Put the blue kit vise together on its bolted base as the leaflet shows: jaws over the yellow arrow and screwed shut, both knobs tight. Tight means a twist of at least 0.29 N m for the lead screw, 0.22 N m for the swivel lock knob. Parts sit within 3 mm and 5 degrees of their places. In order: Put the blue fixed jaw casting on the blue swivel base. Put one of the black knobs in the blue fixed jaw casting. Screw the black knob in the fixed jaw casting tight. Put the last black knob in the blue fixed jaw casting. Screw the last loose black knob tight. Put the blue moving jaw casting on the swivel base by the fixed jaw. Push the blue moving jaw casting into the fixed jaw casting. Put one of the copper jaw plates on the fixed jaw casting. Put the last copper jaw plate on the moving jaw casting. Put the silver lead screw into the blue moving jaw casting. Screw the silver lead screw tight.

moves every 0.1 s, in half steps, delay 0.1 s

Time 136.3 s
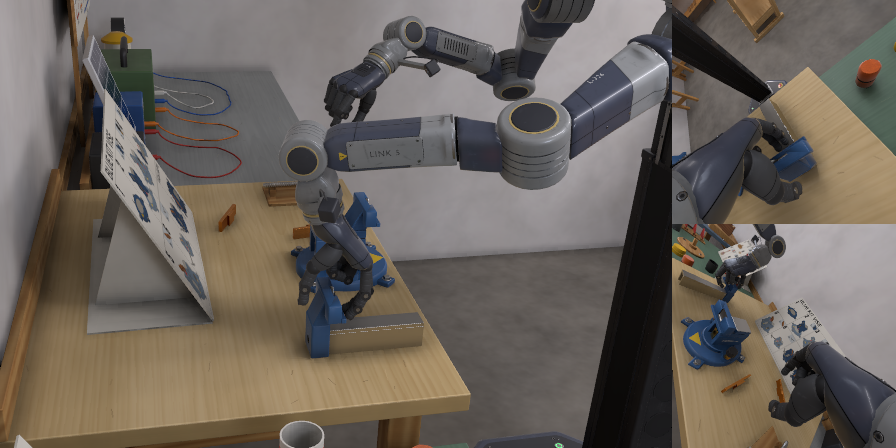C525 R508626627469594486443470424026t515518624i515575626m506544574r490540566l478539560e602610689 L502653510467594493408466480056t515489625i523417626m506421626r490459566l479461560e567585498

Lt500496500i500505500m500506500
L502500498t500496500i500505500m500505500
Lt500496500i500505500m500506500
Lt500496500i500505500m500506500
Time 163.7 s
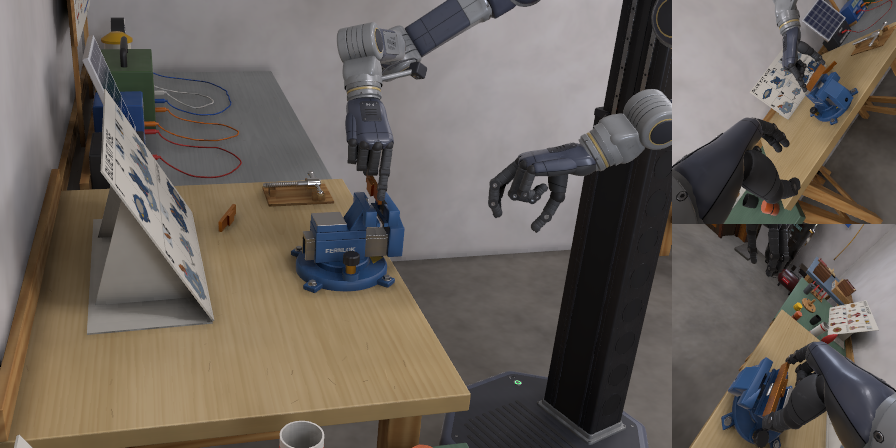C525 R521632578498600505520505402059t515499625i515600625m506545563r490543556l478541551e534598673 L574626533468594489594530482048t515484624i523421625m506422625r490459566l478461559e692591540

hold
hold
R502498502
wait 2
R502502502504500506500
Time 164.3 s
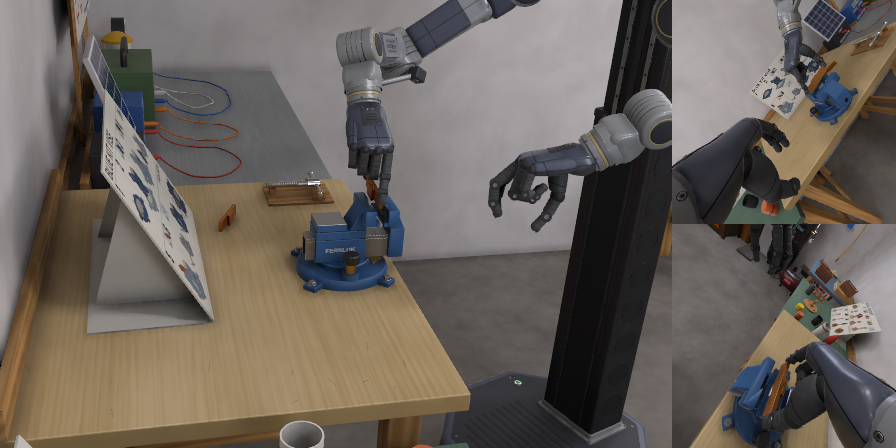C525 R521633578498600505521505402059t515499625i515600625m506545563r490543556l478541551e535598673 L574626533468594489594530482048t515484624i523421625m506422625r490459566l478461559e692591540

R502506502508500510500
R502508502
R502508502
R502506500
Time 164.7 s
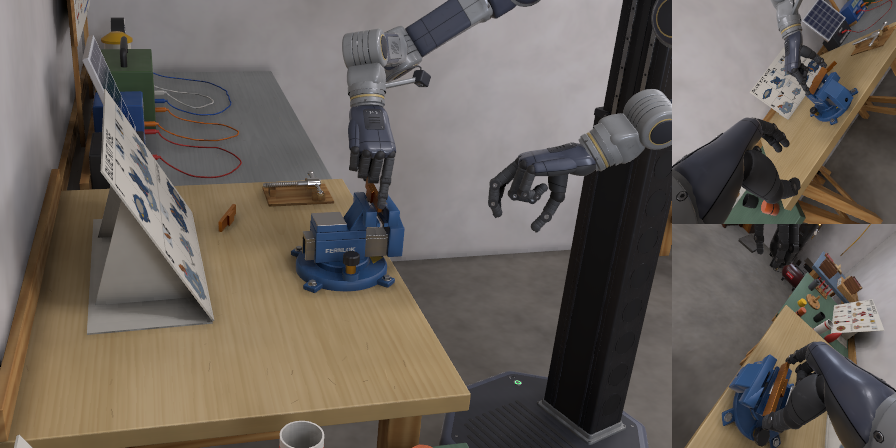C525 R521635578493599509521510403059t515499625i515600625m506545563r490543556l478541551e535598672 L574626533468594489594530482048t515484624i523421625m506422625r490459566l478461559e692591540

R500500498
R500500498496500500500
R500500498492500498500
R500500504486500498500e504510518
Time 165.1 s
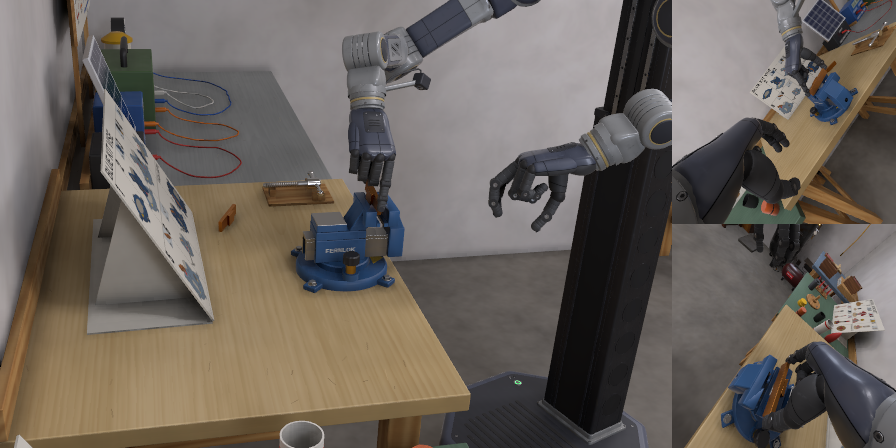C525 R521636577493599508521509403059t515499625i515600625m506545563r490543556l478541551e535598671 L574626533468594489594530482048t515484624i523421625m506422625r490459566l478461559e692591540

R502500508484500498500i501489503
R502502508490500498500 L502498504
R500504506
R500504504t500517501i500489502
